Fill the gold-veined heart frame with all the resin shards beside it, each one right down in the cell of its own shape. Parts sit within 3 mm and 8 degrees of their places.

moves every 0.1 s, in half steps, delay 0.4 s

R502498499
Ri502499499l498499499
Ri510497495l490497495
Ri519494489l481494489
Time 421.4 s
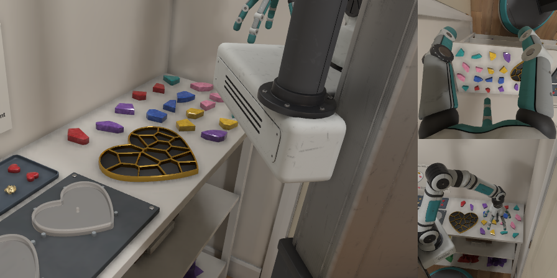C529 R547566513500600500404500473158t500410647i585472647m553573647r447573647l415472647e562438436

Ri518494489l482494489
Ri516495489l484495489
Ri512496491l488496491
Ri507498494l493498494
Ri504499496l496499496
hold
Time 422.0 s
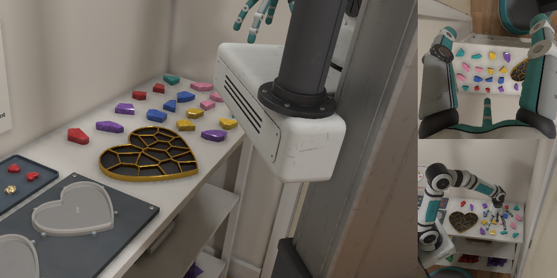C529 R547566513500600500404500473158t500410647i605466636m553573647r447573647l395466636e562438436

R496502493500504500500t500504500m498497500r502497500
R484508488500508500500t500507500m496494500r504494500
R464516480500518500500t500510500m494492500r506492500
R440526468501530502500t500510500m494492500r506492500
R417538456501540502500t500509500m494491500r506491500
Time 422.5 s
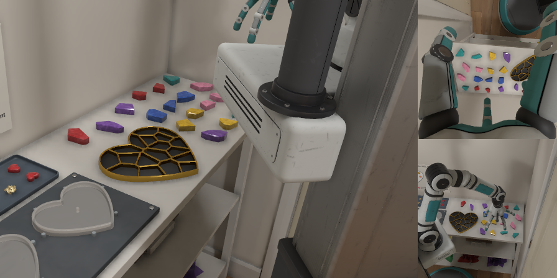C529 R547566513500600500403500474158t500411647i612464629m552572647r448572647l388464629e562438436

R404544448500544500500t500507500m494491500r506491500
R397548446500546500500t500505500m494491500r506491500
R397548446501546502500t500505500m493491500r507491500
R397548446501546502500t500506500m493491500r507491500
R397546446501546502500t500507500m493491500r507491500
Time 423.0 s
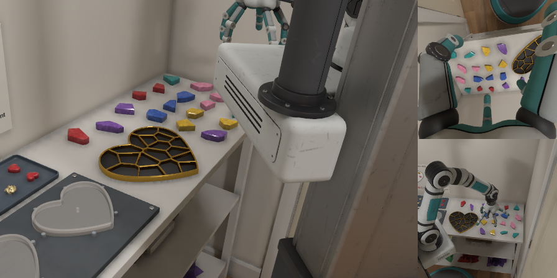C529 R529575504500600500400500502131t500426647i612464629m543559647r457559647l388464629e555440437

R397546446501546502500t500508500m493491500r507491500
R397548446499546503500t500508500m493491500r507491500
R396548448499546503500t500509500m493491500r507491500
R396548446501546502500t500509500m493490500r507490500
R396548446501546502500t500509500m493490500r507490500
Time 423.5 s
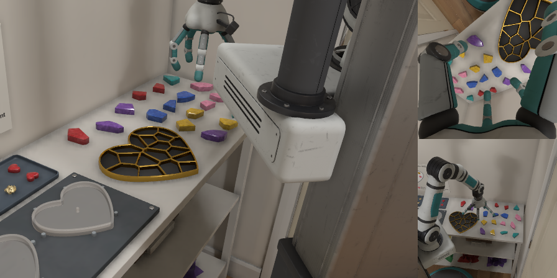C529 R501588489501600500410501544103t500435647i612464629m533546647r467546647l388464629e539445439

R396548446501546504500t500509500m493490500r507490500
R398546448499546504500t500510500m497495500r503495500
R398546448499546503500t500511500m497495500r503495500
R396548448501546502500t500511500r502497500
R396548446501546502500t500511500
